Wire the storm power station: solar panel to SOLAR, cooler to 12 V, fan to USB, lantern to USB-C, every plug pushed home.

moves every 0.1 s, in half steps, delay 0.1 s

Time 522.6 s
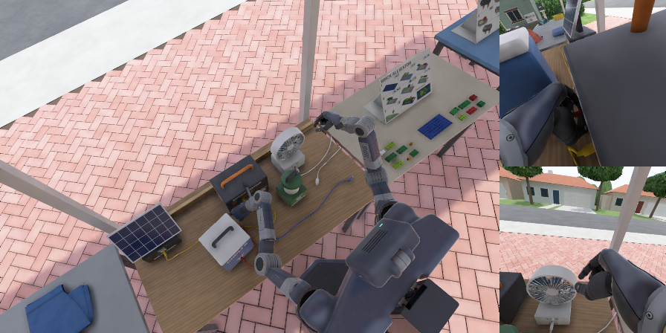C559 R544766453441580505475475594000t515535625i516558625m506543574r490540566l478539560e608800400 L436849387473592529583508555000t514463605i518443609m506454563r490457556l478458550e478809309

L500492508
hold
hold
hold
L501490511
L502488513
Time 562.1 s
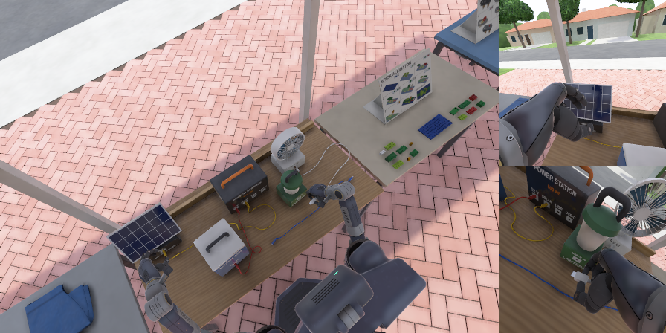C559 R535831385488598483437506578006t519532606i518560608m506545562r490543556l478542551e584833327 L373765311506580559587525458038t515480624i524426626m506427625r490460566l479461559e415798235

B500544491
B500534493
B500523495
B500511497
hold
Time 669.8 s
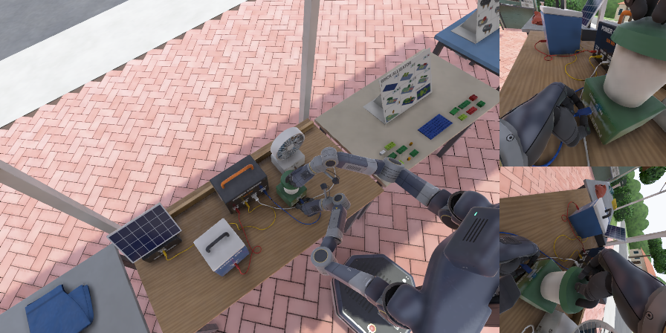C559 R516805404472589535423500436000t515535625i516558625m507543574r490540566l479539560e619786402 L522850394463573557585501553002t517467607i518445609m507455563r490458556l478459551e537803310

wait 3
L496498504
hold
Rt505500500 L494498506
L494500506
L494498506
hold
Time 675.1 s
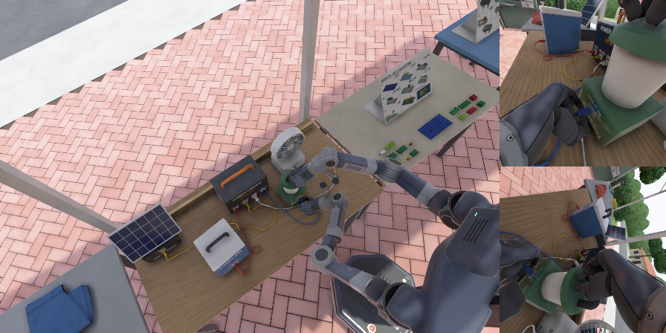C559 R516805404472589535423501436001t515535625i516558625m507543574r490540566l479539560e619786402 L522850396463573557584501554001t515466606i519444609m506455563r489457556l478459551e538803311

R499518501 L501498504494492497500
R500520503 L501498504493492496500
Rt503503499 L500498503494492494500
L500498503496492496500
L499498504496494499500
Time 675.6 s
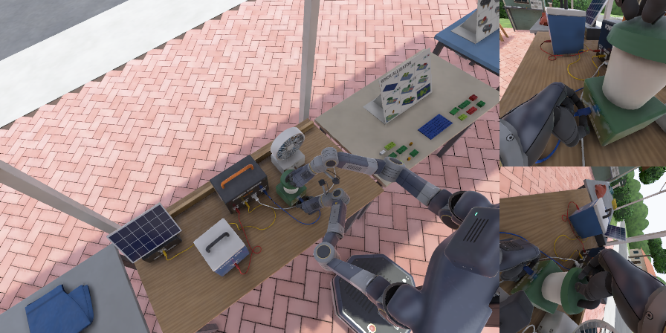C559 R516805404472589535423500436000t515536624i516558625m507543574r490540566l479539560e620786402 L522850396461577551581501559001t516466607i519445609m507455563r489457556l478459551e540802314

Rt503502500 L497498506
L494498506
L493498507
hold
Rt504501500 L493496510
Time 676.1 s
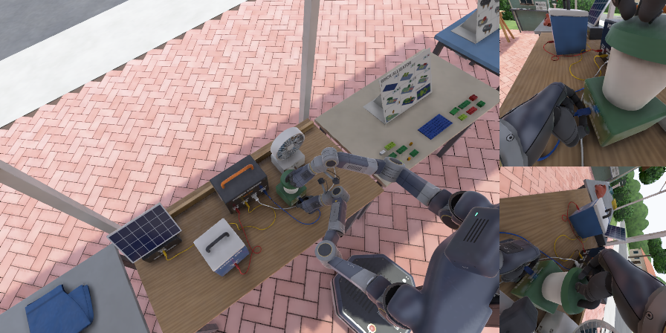C559 R516805404471589535423500436000t514536624i516558625m507543574r490540566l479539560e620786402 L522849396460578549579502561001t515466607i519445609m507455563r489457556l478459551e541801316

L493498510
L491500508
L490498510
hold
L491498511
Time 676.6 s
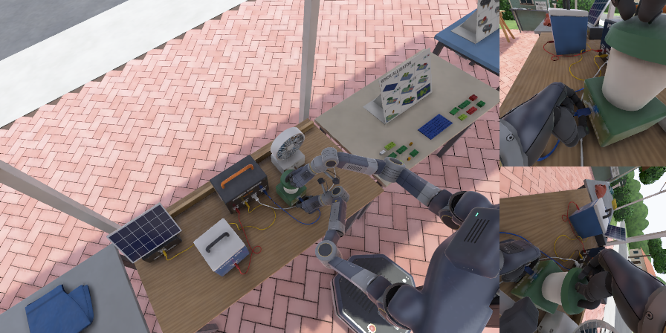C559 R516805403471589535423500436000t514536624i516558625m507543574r490540566l479539560e620786402 L522849396460578549579502561001t515466606i519444608m506455563r489457556l478459551e542801316

L493500510
L493498510
hold
hold
hold
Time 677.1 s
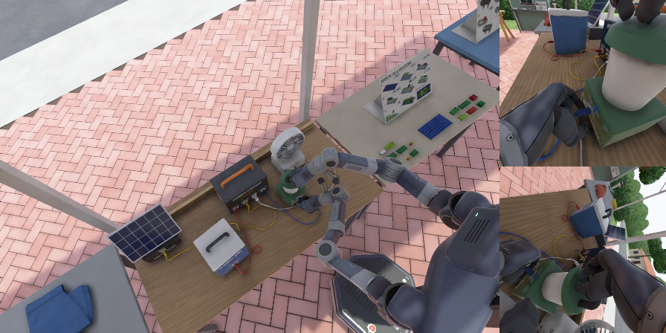C559 R516806404471589535423500436000t514536624i516558625m507543574r490540566l479539560e620786402 L522849396460578549579502562001t515466606i519444608m506455563r489457556l478459551e542801316

hold
L493496510
L494494511
hold
L494492511
Rt505501501i499500501
hold
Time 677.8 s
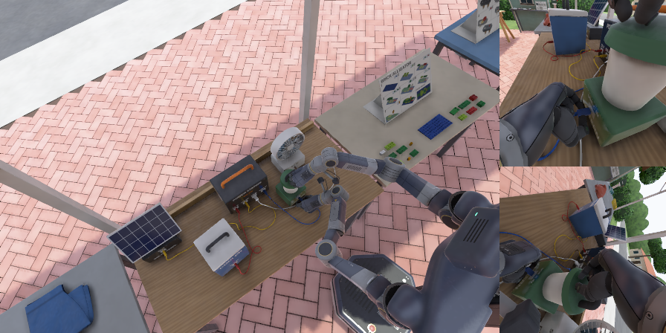C559 R516806404472589535423500436000t514535624i516558625m507543574r490540566l479539560e620786402 L522849397461578549579502562001t515466606i518444609m507455563r489457556l478459551e542801316

R499516501t505501500i500499500
Ri500500499 L494496506
Ri500500499 L494498506
L493498504
L493500504
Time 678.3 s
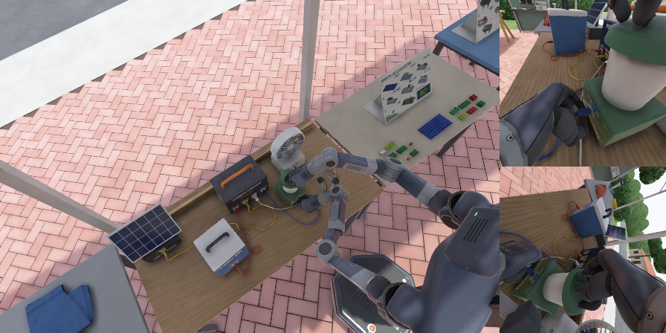C559 R516806404472589535423500436000t514535624i516558625m507543574r490540566l479539560e620786402 L522849397461578549579501561001t515466607i518444609m507455563r489457556l478459551e542801316

L491502506
L493502504
L493502504
L496502504
L496502504
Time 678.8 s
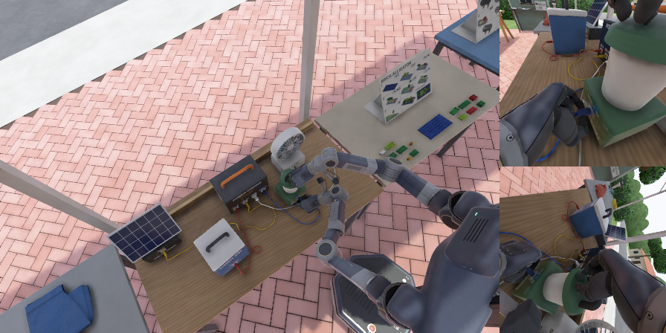C559 R516806404472589535423500436000t514535624i516558625m507543574r490540566l479539560e620786402 L521850397460578549579502561001t515466606i519445609m507455563r489457556l478459551e542801316

hold
L497498506
hold
L496498504
Rt505501500 L496498504
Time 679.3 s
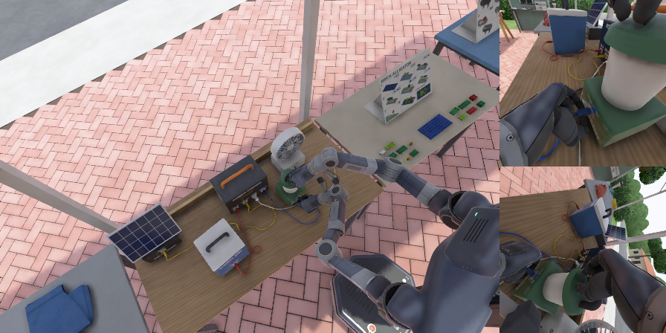C559 R516806404472589535423500436000t514535624i516558625m507543574r490540566l479539560e620786402 L521850397460578549579502561001t515466607i519444609m507455563r489457556l478459551e542801317

hold
hold
R497518503 L497498506
hold
R497518503 L497498508
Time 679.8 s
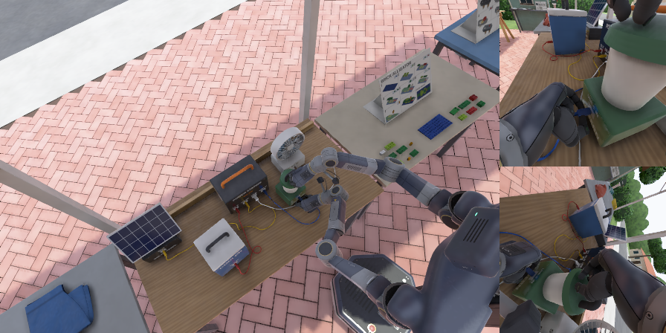C559 R516806404472589535423500436000t515535624i516558625m507543574r490540566l479539560e620786402 L521849397460578549579502562001t515466607i519444609m507455563r489457556l478459551e542801317

hold
L496496510
hold
L494498508
L494500508
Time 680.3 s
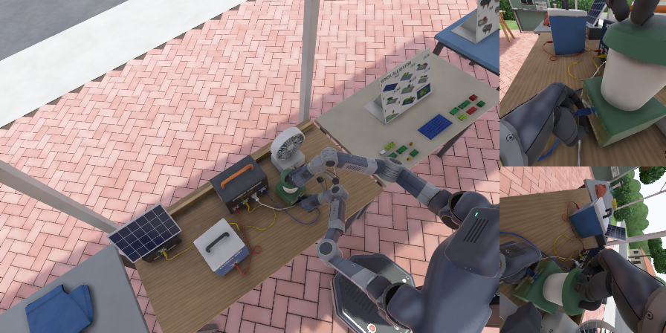C559 R516806404472589535423500436001t515535624i516558625m507543574r490540566l479539560e620786402 L521849398460578549579502562001t515466606i518444609m507455563r489457556l478459551e543801317

L494498508
L493496507
L494498508
hold
hold
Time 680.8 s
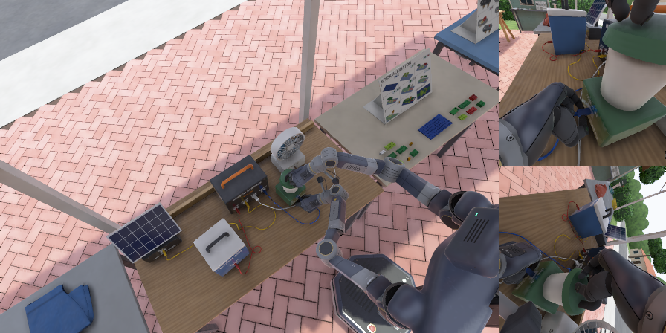C559 R516806404472589535423500436001t515535624i516558625m507543574r490540566l479539560e620786402 L521849398460578549579502562001t515466606i519444609m507455563r489457556l478459551e543801317

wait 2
L499498504
L500498500
L501500496
Rt504502500 L503500494
L504500493t505477484
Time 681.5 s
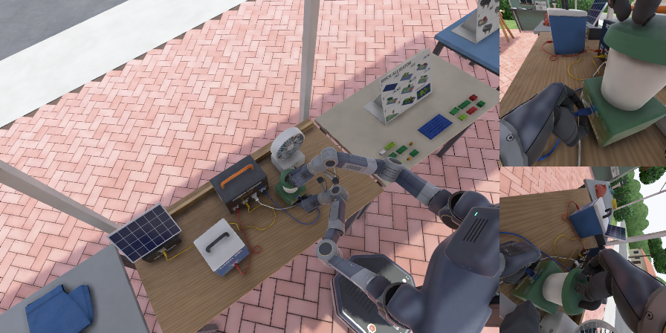C559 R516806404472589535423500436000t516535624i516558625m507543574r490540566l479539560e620786402 L521849397460578549579502561001t516466607i519445609m507455563r489457556l478459551e542801316

L504500493
hold
hold
Rt503501501
hold
Rt502501500
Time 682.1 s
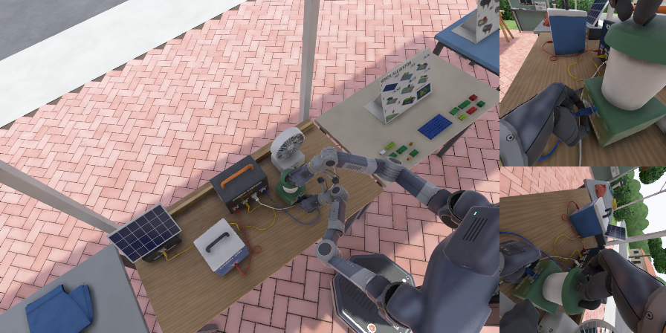C559 R516806404472589535423500436000t516536625i516558625m507543574r490540566l479539560e620786402 L521849397460578549579502561002t517466607i519445609m507455563r489457556l478459551e542801316

Rt502501500
hold
L500500497
L499500501
Rt502500500 L499500501
L497500500
hold
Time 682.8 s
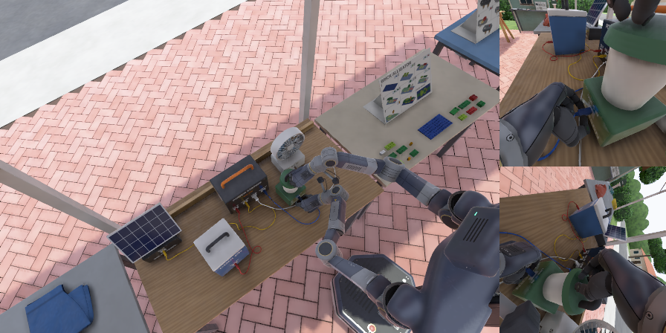C559 R516806404472589535423500436000t515535625i516558625m507543574r490540566l479539560e620786402 L521849397460578549579502561001t517466607i519445609m507455563r489457556l478459551e542801316

hold
hold
hold
L496500501
hold
hold
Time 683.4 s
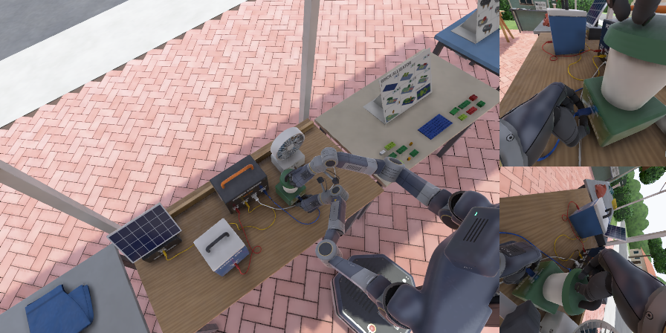C559 R516806404472589535423500436000t515535625i516558625m507543574r490540566l479539560e620786402 L521849397460578549579502561001t516466607i519445609m507455563r489457556l478459551e542801316

R497502503 Lt505476485
R497484503 Lt503483489i504518487m500501502r500501501l500500501
R497468500 Lt502494496i501502495m500500506r501502506l501502505
R500456497t499500500 L499496499t502504499i499491498m500502508r500501506
R503458497t498500500 L502488493t502507500i499490499m500501510r500501504l501502506e493492498
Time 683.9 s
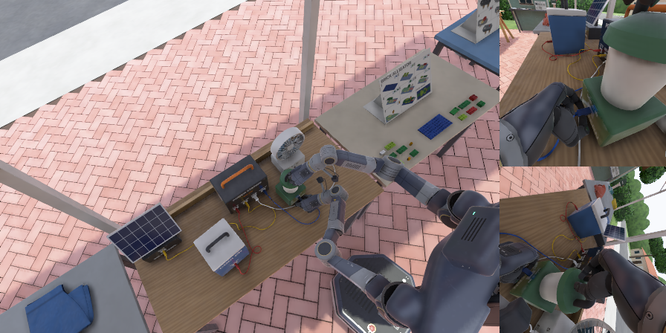C559 R515802405472590534423500436000t517536625i516558625m507543574r490540566l479539560e619784402 L521850398461578549579502561002t515466607i519442608m507456566r490459560l478460554e542801316

R503466497 L507480485t502508501i498490500m500502507r500500503e486490494
R500482497 L517472475t501504501i499496501m499499507l500500503
R500492497 L526466466t500501500m500499502r500500502
R503498497 L524468468t500499499r500500502
L519478476i500501500m500500499
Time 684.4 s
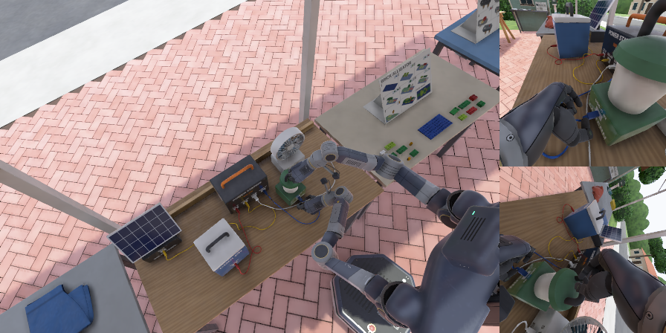C559 R515796404472590534423500436000t515536625i516558625m507543574r490540566l479539560e617780402 L525843392461578549579502561014t518474607i517433608m506457575r490459564l478461559e539800314

L510488487t500499500r500501501
Lr500501501
hold
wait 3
R501498496 L503498497
L504498496
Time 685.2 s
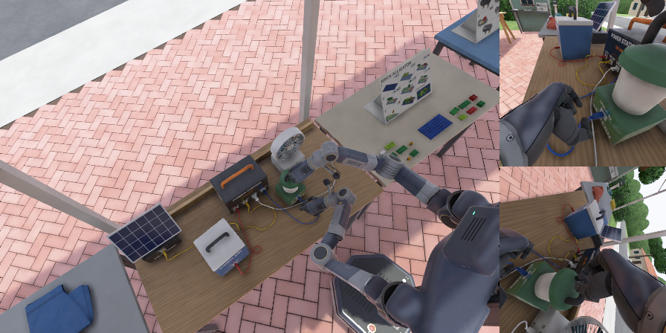C559 R516796404472590534423500436000t515536625i516558625m507543574r490540566l479539560e618780402 L527841390461578549579502561012t518473607i517434608m506457575r490460566l479461559e537801312

L504498496
hold
hold
R513492504497506503500t500496500i500503500 Lt499503500i499497500
R525482514491512506500t499488500i499512500 L503496497t499512502i499488500
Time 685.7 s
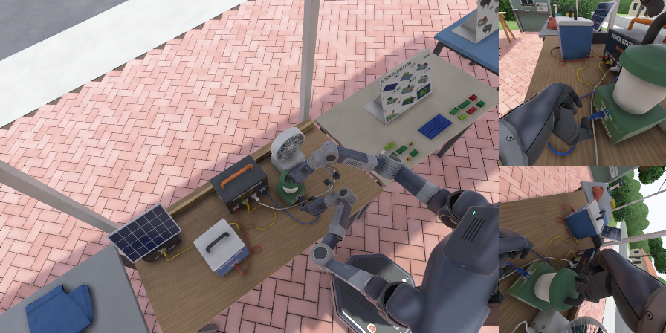C559 R516796404472590534423500436000t515536625i516558625m507543574r490540566l479539560e618780402 L527840389461578549579502561012t518473607i517434608m506457575r490460566l479461559e537801312

R539474523486520508500t500480500i499520500 L509482489t497516508i498484509
R549468530484524510500t500476500i499524500e546508525 L512464480500502500500t497514509
R555464533481526510500 L495444472500508500500i499492508
R555462533480528511500 L471434467497514500500e452472463
R555464533480530511500 L441436468494520500500t500502502i500498501e441462448
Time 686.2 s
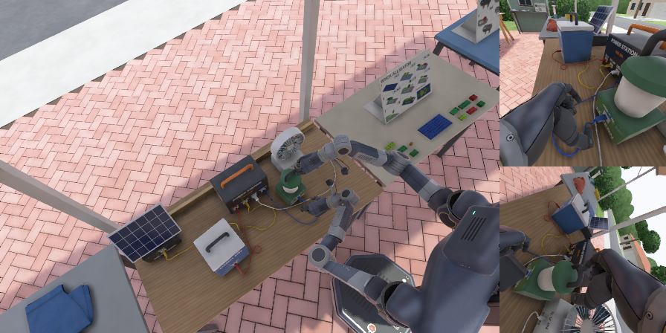C559 R526789411471592528413487452037t515511625i515583625m507543574r490540566l479539560e628783408 L528833386462578550581502559038t514490616i515416617m506457575r490460566l479461559e534799309

R553466535480530511500 L420440475494526500500t501501501e440462433
R555468536480528511500 L414442475494528500500t501501501e444464426
R555470536481528510500 L416440471493528501500e452464422
R556472535481530510500 L423436464493528501500e459464417
R555476533481530510500 L428432458494528503500e466464416
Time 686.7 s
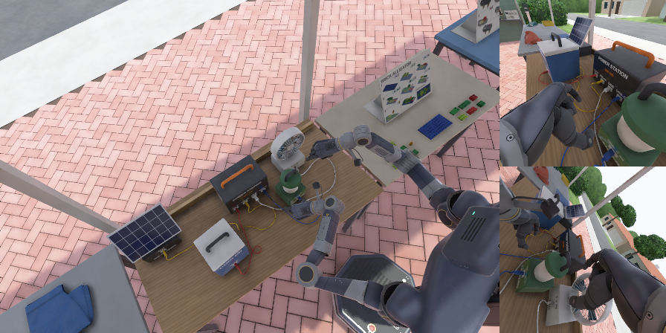C559 R541780421467592519406470482042t515507625i515585625m507543574r490540566l479539560e642787411 L508817379474581553592505539041t515492617i515415618m506457575r490460566l479461559e519789291

R553478535481530510500 L437430450496526504500e473466415
R552480536481530510500 L444428443496524507500e480468413
R552482536481530510500 L451428439496524507500e488470416
R553484535481528510500 L456428437497524506500e495472418
R553484535481528510500 L456430434497524506500e501476412
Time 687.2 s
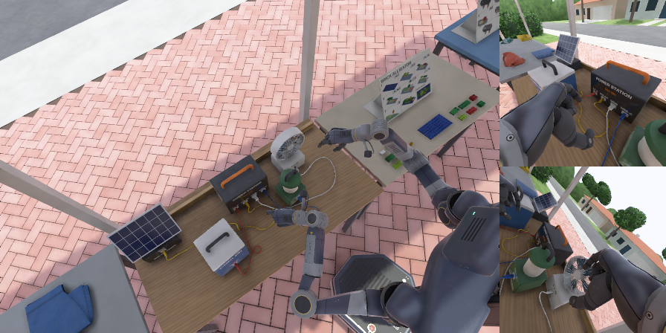C559 R555774431462592512409461515042t515507625i515585625m507543574r490540566l479539560e652792412 L491798365483583554598510515041t515492618i515415618m506457575r490460566l479461559e512780267

R553488535480530508500 L456432431498524507500e508480417
R552488533480530508500 L456434429500524508500e515488415
R552486533481530510500 L457438424501524507500e521494418
R552488533481528510500 L460440422503526509500e527498421
R553490532481528510500 L462442420504526510500
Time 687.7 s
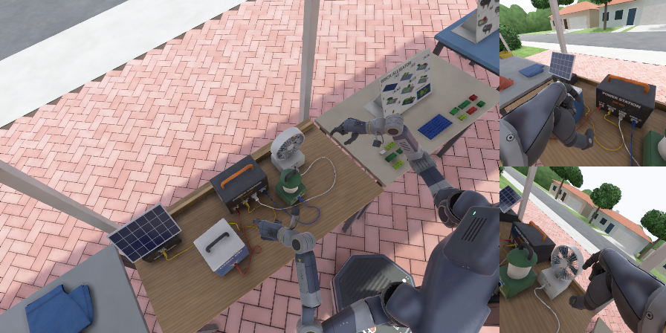C559 R569770440456590507422458547042t515507625i515585625m507543574r490540566l479539560e661795411 L479780347491583556598516492041t515492618i515415618m506457575r490460566l479461559e515775244

R553490529480528511500 L464446426503524509500
R552492530479528510500 L468454433504520507500
R552494530479528510500 L478466452503516506500
R553494529480530511500 L486478469501510504500
R555492530481530510500 L493488484
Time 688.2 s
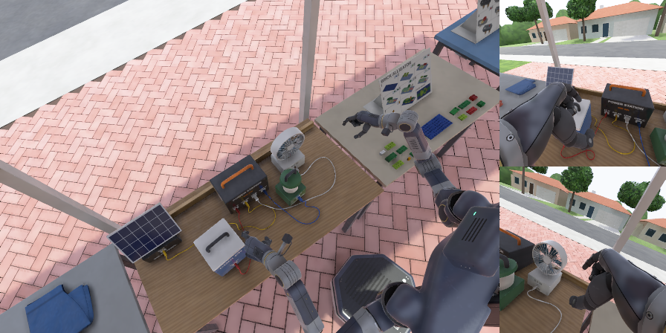C559 R583768449449586502442463573042t515507625i515585625m507543574r490540566l479539560e667797409 L470767328497580559593524473041t515492618i515415618m506457575r490460566l479461559e521777230

R553492529481528510500
R546492525483524508500
R538496519484520507500
R527496513489514505500
R517496509494508503500
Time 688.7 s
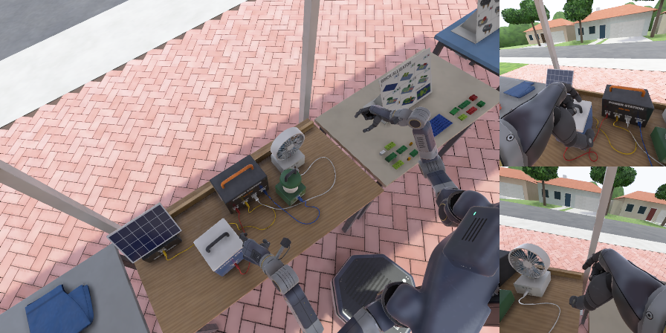C559 R596766456442581502465473590042t515507625i515585625m507543574r490540566l479539560e670798408 L469765327497580560592525471041t515492618i515415618m506457575r490460566l479461559e521777229

R508498503499504501500
R504498499
hold
hold
hold
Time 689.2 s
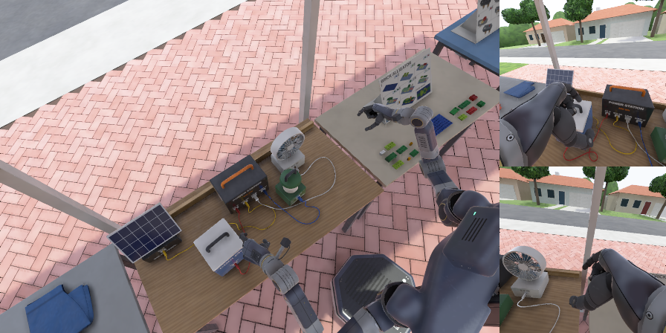C559 R598766457440580502469475592042t515507625i515585625m507543574r490540566l479539560e671798408 L469765327497580560592525471041t515492618i515415618m506457575r490460566l479461559e521777229

hold
hold
hold
hold
hold
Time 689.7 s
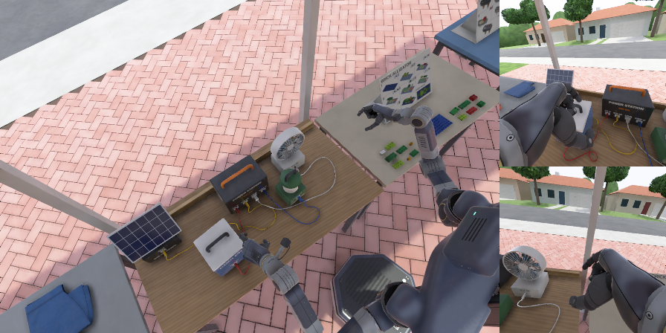C559 R598766457440580502469475592042t515507625i515585625m507543574r490540566l479539560e671798408 L469765327497580560592525471041t515492618i515415618m506457575r490460566l479461559e521777229

done
